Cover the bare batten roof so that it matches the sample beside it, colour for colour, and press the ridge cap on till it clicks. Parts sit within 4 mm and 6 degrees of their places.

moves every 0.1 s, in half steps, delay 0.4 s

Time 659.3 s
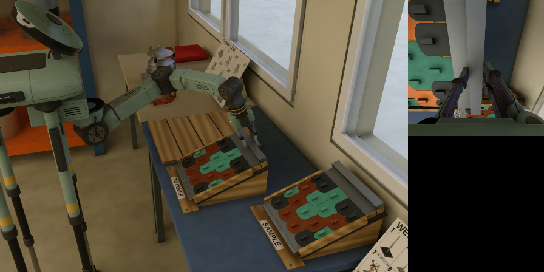C530 R542696578533594510590466527028e459655634

R498496500
R496488499500500500500
hold
R496486499
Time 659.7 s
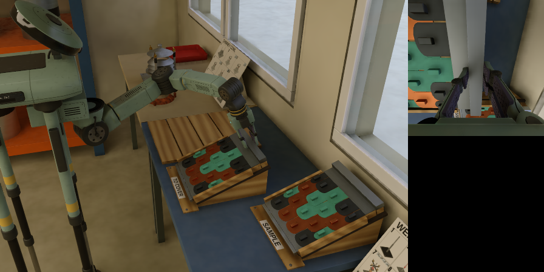C530 R543696578533594510590465527027e459655634

hold
hold
R498498500500500500500
hold
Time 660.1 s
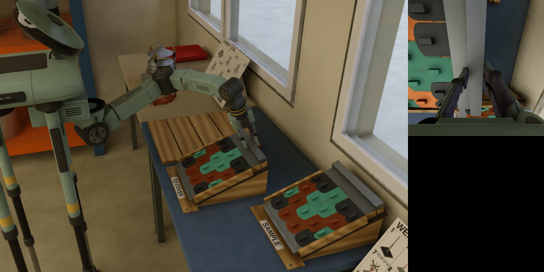C530 R543696578532594510590466527027e458655634

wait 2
R498498500500500500540
R498498500500500500540
R498498500500500500540
R500500500500500500540
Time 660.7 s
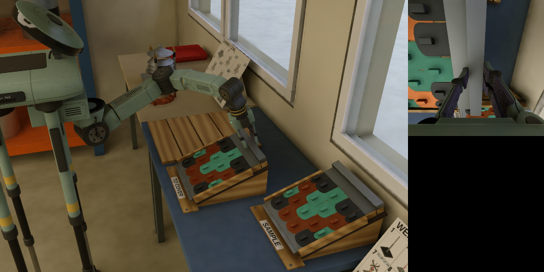C530 R543696578532594510590466527027e459655634

R500502500500500500540
R500500500500500500540
R500500502500500500540
R500500500500500500540
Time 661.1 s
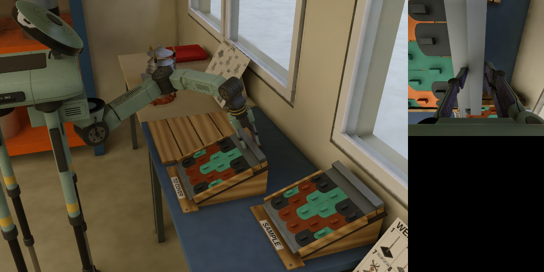C530 R542696578533594510590466527045e458655634

R500500500500500500540
R500500500500500500535
hold
hold
